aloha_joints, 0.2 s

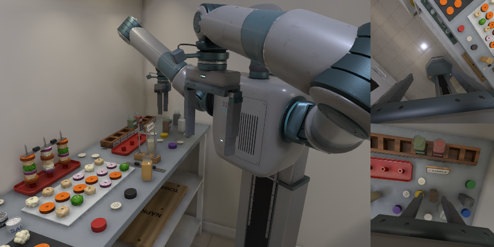R joints 148 48 68 109 -119 -56 -97, -48 -724 138, 1 0 -100, -86 -52 -1, 61. L joints 115 29 -71 129 -53 98 -73, 349 94 329, 0 0 -100, 0 -100 0, 128. Torso joints 709. Base. Camera 740 508 563, -58 -75 -32, -79 61 2
[2.012, 0.505, -1.236, 2.254, -0.918, 1.716, -1.275, 1.00, 2.587, 0.841, 1.194, 1.910, -2.072, -0.983, -1.698, 0.48, 0.709, 0.000, 0.000, 0.000]

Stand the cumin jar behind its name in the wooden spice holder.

[2.010, 0.505, -1.237, 2.255, -0.921, 1.716, -1.275, 1.00, 2.651, 0.855, 1.169, 1.941, -2.079, -0.919, -1.870, 0.48, 0.709, 0.000, 0.000, 0.000]
